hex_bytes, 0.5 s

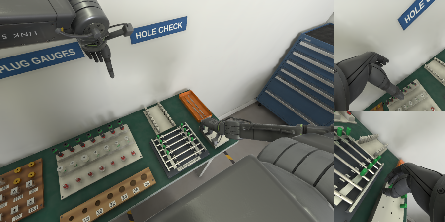R 192 655 384, -5 100 7, -50 -9 86, 16, tips 12 25 105, 20 53 105, 5 53 106, -8 34 55, -18 33 50. L -189 279 401, 0 100 0, 48 0 -88, 81, tips 13 10 103, 18 -89 104, 3 -90 105, -11 -90 102, -24 -88 86. Base. Head -29 52. Camera 1557, 0 79 62, 100 0 0

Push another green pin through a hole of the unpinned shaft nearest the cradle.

40E82387682E7ED812CD8800800800800800800800800800800800800800800800800800800800800800000800800800800800800800800800800800800800800800800800800800800
